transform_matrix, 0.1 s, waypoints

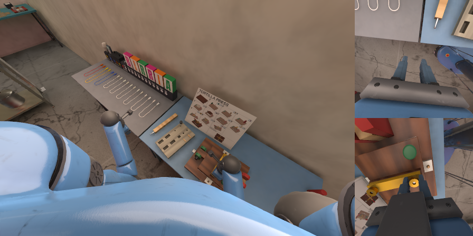R 234 -194 123, 0 0 -100, -81 59 0, 27. L 381 382 198, 21 11 -97, -58 -79 -22, 34. Base. Camera 98 11 870, 53 8 -84, 16 -99 0
right matrix: -0.586 -0.810 -0.003 0.234 -0.810 0.586 0.000 -0.194 0.001 0.003 -1.000 0.123; gripper: 0.027
left matrix: 0.790 -0.576 0.212 0.381 -0.605 -0.789 0.111 0.382 0.103 -0.216 -0.971 0.198; gripper: 0.034
base: 0.000 0.000 0.000

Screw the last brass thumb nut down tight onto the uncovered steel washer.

right matrix: -0.589 -0.808 -0.001 0.235 -0.808 0.589 0.001 -0.194 0.000 0.001 -1.000 0.123; gripper: 0.038
left matrix: 0.790 -0.576 0.212 0.382 -0.605 -0.789 0.111 0.382 0.103 -0.216 -0.971 0.198
